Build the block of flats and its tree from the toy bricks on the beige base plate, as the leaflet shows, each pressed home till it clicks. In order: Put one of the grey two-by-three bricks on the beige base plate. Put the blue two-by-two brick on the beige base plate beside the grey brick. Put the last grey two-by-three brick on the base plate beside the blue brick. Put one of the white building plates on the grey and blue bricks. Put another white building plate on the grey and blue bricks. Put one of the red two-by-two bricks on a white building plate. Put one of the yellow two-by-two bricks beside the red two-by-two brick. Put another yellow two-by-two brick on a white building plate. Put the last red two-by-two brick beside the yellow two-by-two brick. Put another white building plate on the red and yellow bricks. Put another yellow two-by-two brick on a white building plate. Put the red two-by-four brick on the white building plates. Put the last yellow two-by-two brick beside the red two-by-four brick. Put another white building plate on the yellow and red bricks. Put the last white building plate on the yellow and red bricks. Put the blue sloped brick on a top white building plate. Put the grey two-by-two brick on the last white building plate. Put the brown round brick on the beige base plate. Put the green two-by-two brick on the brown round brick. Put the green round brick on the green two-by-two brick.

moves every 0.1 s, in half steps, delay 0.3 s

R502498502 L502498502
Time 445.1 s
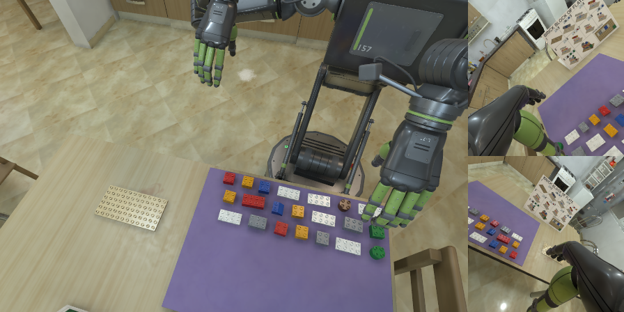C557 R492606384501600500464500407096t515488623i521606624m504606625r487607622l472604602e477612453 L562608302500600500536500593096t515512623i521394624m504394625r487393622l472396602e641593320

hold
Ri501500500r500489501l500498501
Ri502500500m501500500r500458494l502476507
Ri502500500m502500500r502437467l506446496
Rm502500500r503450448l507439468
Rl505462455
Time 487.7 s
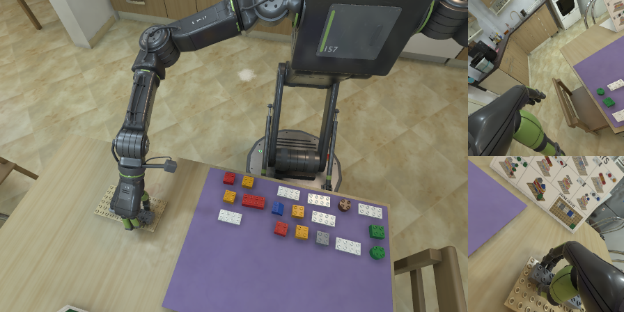C557 R434676313501600496472497404026t515525624i524566625m507566624r490543556l478541551e447614412 L638607313500600499511501599096t515512623i521394624m504394625r487393622l472396602e698593373

R502494502t500495500i500506499m500506500r500498504l500500503
R502488502t501496500r500499504l500499503
R502480502t501499500i500502500m500503501r500498507l501498506
R500470500l500499504
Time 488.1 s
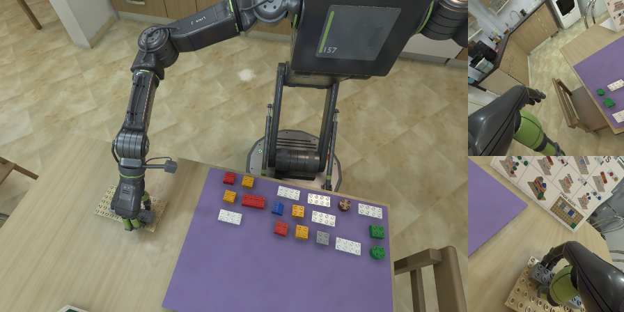C557 R434676313501600497472497404032t514522624i524570626m506569624r490543556l478541551e447613413 L637608312500600500511500599096t515512623i521394624m504394625r487393622l472396602e698593373

R500466500r500500503l500500503
R502468502r500500502l500500502
R502480502r500500502
Rr500500502
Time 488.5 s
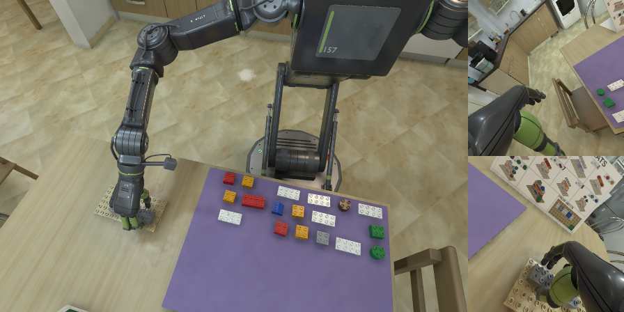C557 R434673313501600496472496404040t515519624i524574625m506574625r490540563l478540556e446612413 L637607312500600500511500599096t515512623i521394624m504394625r487393622l472396602e698593372

Rl501500501
Rr500500501
hold
Rt500497501i499505501m500496498
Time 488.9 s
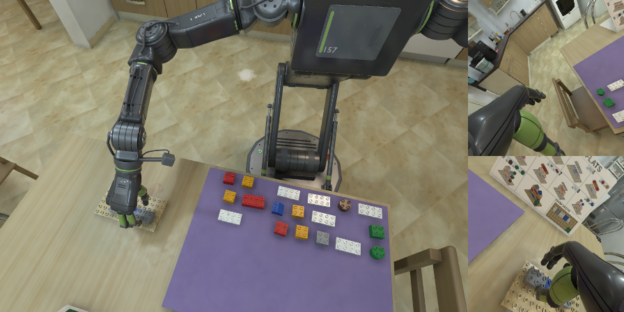C557 R434669313501600496472497404040t515519624i524574625m506574625r490541565l478539559e446610414 L637607312500600500511500599096t515512623i521394624m504394625r487393622l472396602e698593373

Rt500487502i497515502m499483487
Rt500477501i496525500m499471467
Rt500474498i494524497m500476459
Rt500481497i494516496m501489466
Rm501498486
Rm500499494
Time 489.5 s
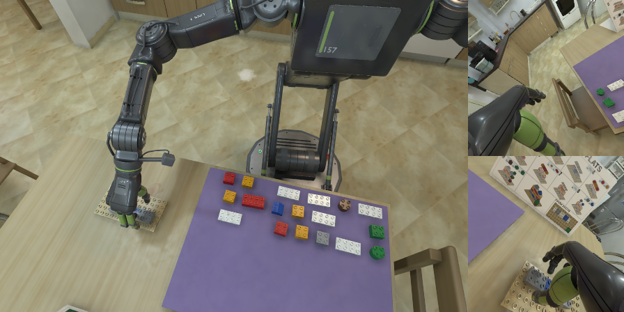C557 R434669313501600496473497404051t515506626i521590627m505555610r490540566l479539559e446611414 L637607312500600500511500599096t515512623i521394624m504394625r487393622l472396602e698593373

Rm500500496
hold
hold
hold
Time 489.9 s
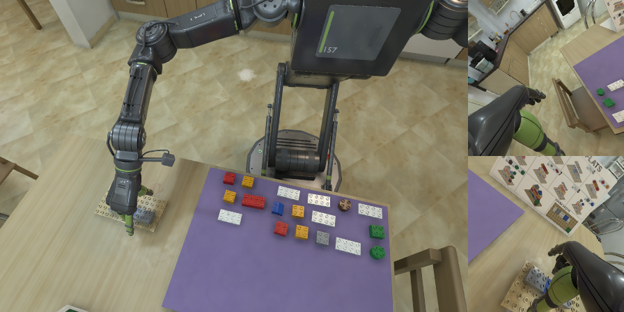C557 R434669313501600496473497404072t515488623i515605623m506543578r490540566l479539559e446611414 L637608312500600500511500599096t515512623i521394624m504394625r487393622l472396602e698593373

hold
R506484503t500514501i500485501
R517474504t500516501i500481497
R547476507t500514499i500483493e495484507
R580488511t500510493i501486484
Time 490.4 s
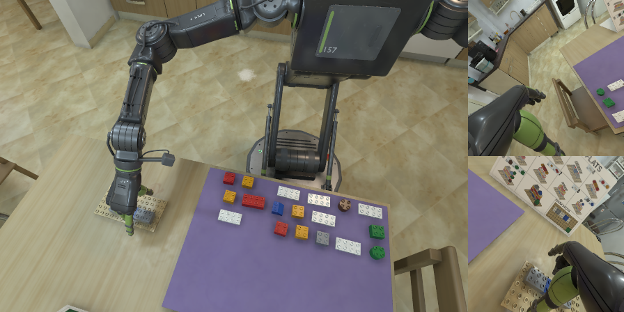C557 R434668313501600496473497404071t515488623i515605624m506544574r490540566l479539559e446611414 L637608312500600500511500599096t515512623i521394624m504394625r487393622l472396602e698593373

R600496514t501512485i501489487
R607502516502498500500t501510485i501490492
R611504515t501511489i500496498
R611504515500498500500t500507496i500499499
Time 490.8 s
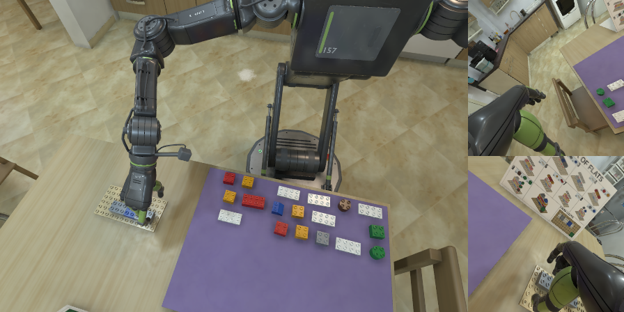C557 R450665315501600496473497404035t516510617i516577610m506544574r490540566l479540559e445608416 L637607312500600500511500599096t515512623i521394624m504394625r487393622l472396602e698593372

R611504515500496500500i501494498m500500499r500500499
R611504515i500497500m500500501r500499500
R611504515502498500500t500502500m500500501
R611504515t501502499e525536453
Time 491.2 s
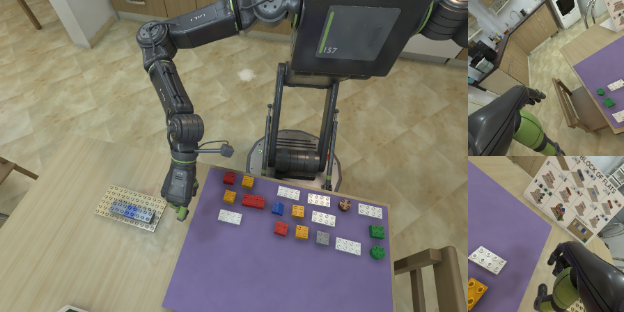C557 R471666318501600497474497403023t516520607i517573607m506544574r490540566l479539559e446611414 L637608312500600500511500599096t515512623i521394624m504394625r487393622l472396602e698593372

R611504515500498500500t500502499i500496499m500500499r500501500
R610502513500496500500t501508497i502490496m500500497r500501498l500500498
R609504515t500501500i500501500m501500500r500501500l500500501
R609504515t500499501m500500501r500500501
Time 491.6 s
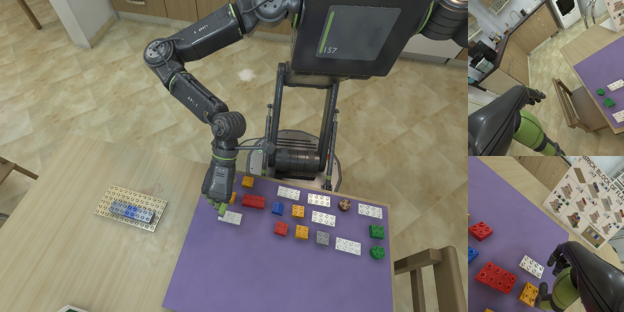C557 R495668320501600498476498403019t517523606i517570608m506544575r490540566l479540559e450619406 L637607312500600500511500599096t515512623i521394624m504394625r487393622l472396602e698593372

R609504515500498502500
R611504515500496502500e569540436
R609502515
R609504515502498500500
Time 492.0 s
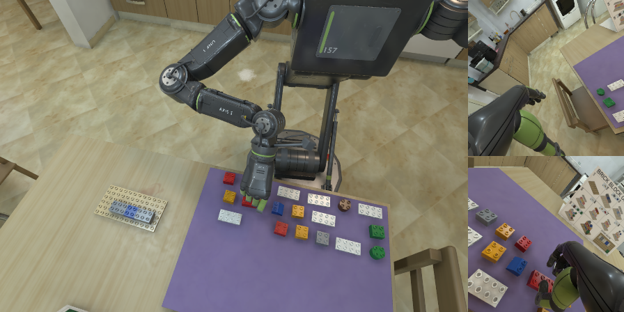C557 R519670323501600499477499403016t517525606i517569607m506544574r490540566l479539560e460630394 L637608312500600500511500599096t515512623i521394624m504394625r487393622l472396602e698593372

R606504514
R600504512500498500500e585524454
R580506513500498500500e568516466
R555510510
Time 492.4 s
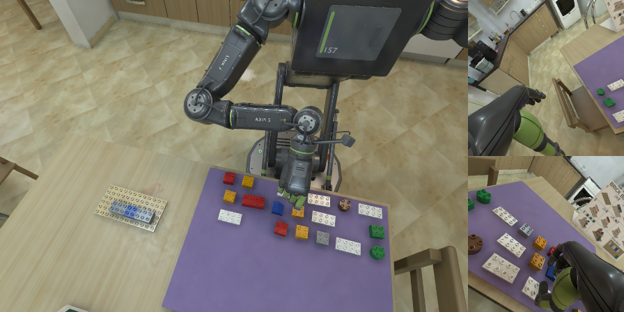C557 R544671326500600500479500402018t517524607i517570607m506544574r490540566l479539560e477639380 L637608312500600500511500599096t515512623i521394624m504394625r487393622l472396602e698593372

R529510507
R511508505
R500504502
hold
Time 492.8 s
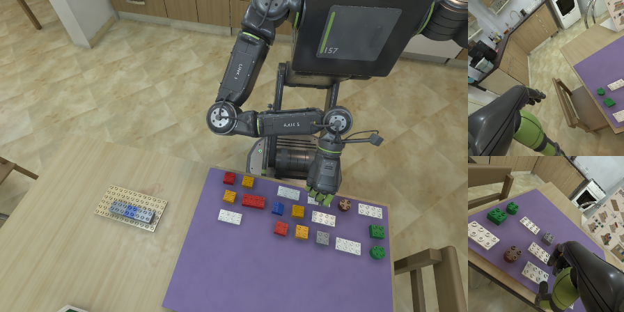C557 R560673328499600500480500402018t517524607i517570607m506544574r490540566l479539560e493644373 L638608312500600500511500599096t515512623i521394624m504394625r487393622l472396602e698593372

hold
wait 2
R496498502
hold
hold
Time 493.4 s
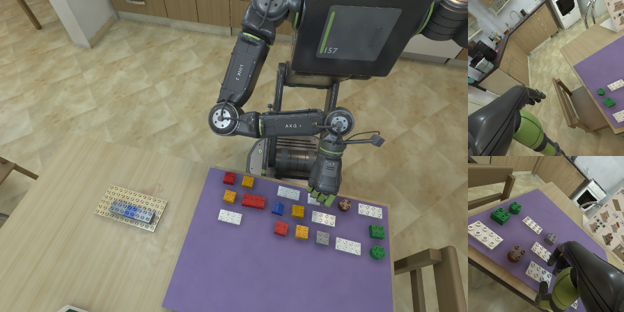C557 R561674328500600500480500402018t517524607i517570607m506544574r490540566l479539560e494644373 L637608312500600500511500599096t515512623i521394624m504394625r487393622l472396602e698593372

hold
R494504499498498500500
R487510495498496500500
R485522496498494500500
R487530495
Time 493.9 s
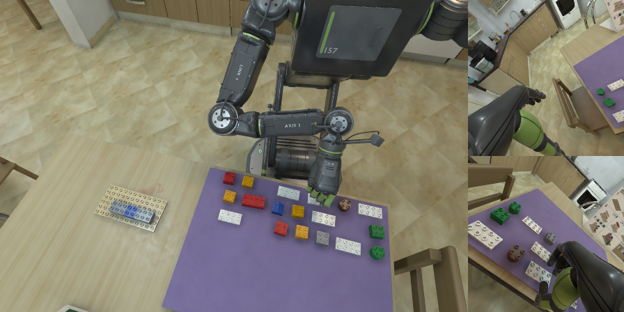C557 R560674328500600500480500402018t517524607i517570607m506544574r490540566l479539560e493644373 L637608312500600500511500599096t515512623i521394624m504394625r487393622l472396602e698593372

R494528499
R498520500t501506500i501494501
R500510502t500507500i500497500
R498504502t500504499i500497499m500500499r500500498l500500499
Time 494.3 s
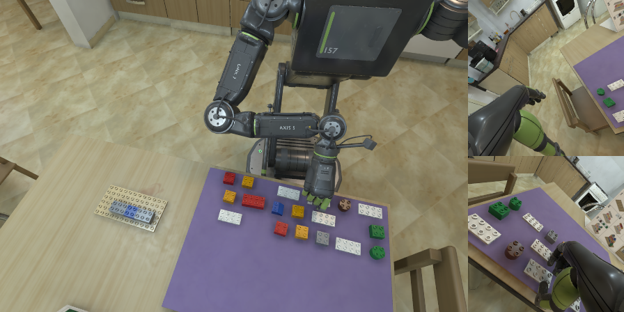C557 R558679327499600499483499401018t517524607i517570607m506544574r490540566l479539560e490645375 L637608312500600500511500599096t515512623i521394624m504394625r487393622l472396602e698593372

Rt500504498i500497498m500500497r500500497l500500498
Rt501504498i501496498r500500497l500500497
Rm500500497r500500497
R498502502m500500497r500500497l500500498
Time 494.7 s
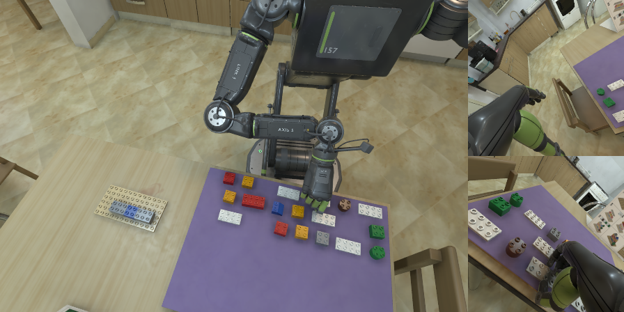C557 R558682327499600499483498401015t517527607i517569608m506544574r490540566l479539560e490645377 L637608312500600500511500599096t515512623i521394624m504394625r487393622l472396602e698593372

Rm500500497l500501498
hold
Rr500501499l501500498
R498500502
R498494502
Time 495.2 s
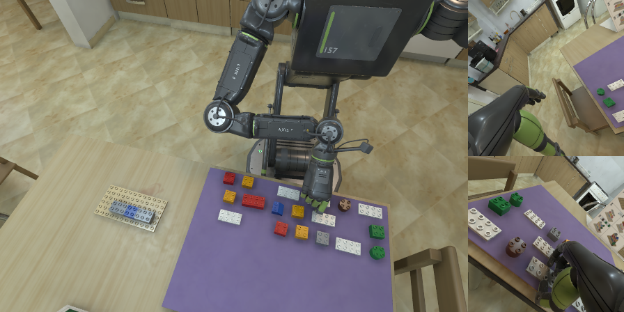C557 R558682327499600498483498401015t517526606i517568607m506544568r490540561l478540556e490646377 L637608312500600500511500599096t515512623i521394624m504394625r487393622l472396602e698593372

R498488502
R498484502t500505498i500496499m500500499r500501499
R496478500t500505498l500501500
R484456500t500506498i501494499e485478490
R464438500t501505499i501496499m500501499r499500499l500501499e469470492
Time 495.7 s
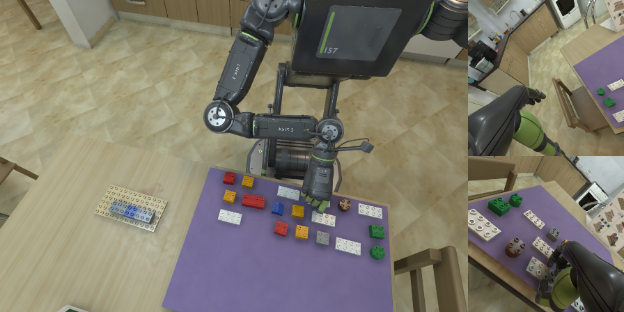C557 R558681327499600499483499401013t518528606i518567607m506544568r490541560l479540554e490645376 L637608312500600500511500599096t515512623i521394624m504394625r487393622l472396602e698594372

R431452498500500498500t501505499i501496499m500501498e441470515
R423482497500502498500t500500502i500498502m500500507r500498507l500498506e435478530
R456496499t499500502i499498503m500499508
Rt499498501i499500501r500499505
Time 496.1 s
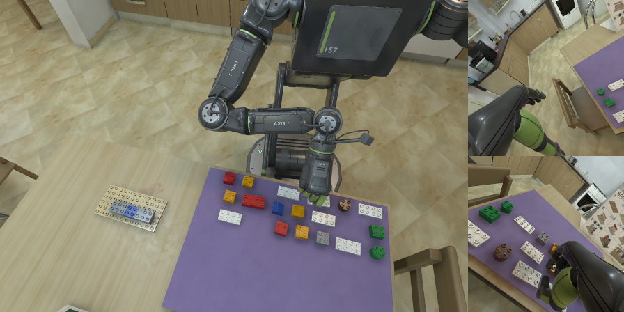C557 R552671326500600498483498401003t518534604i519561605m506544567r490542559l479541553e487641375 L638608312500600500511500599096t515512623i521394624m504394625r487393622l472396602e698593372

Rt500499501i500499501
R504498502t500500501 L500498502
R512500503500498500500t500497501i500503501
R530506502500496500500t499493501i499508500
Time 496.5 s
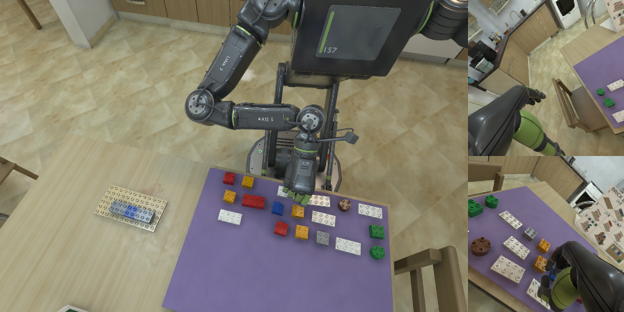C557 R544670326501600498482498402002t517534606i518560607m506543574r490540566l478539560e478638379 L637608312500600500511500599096t515512623i521394624m504394625r487393622l472396602e698593372

R555512504500492502500t499490500i498510499
R565518504498490502500i499507499
R545530503
R518536502500498500500
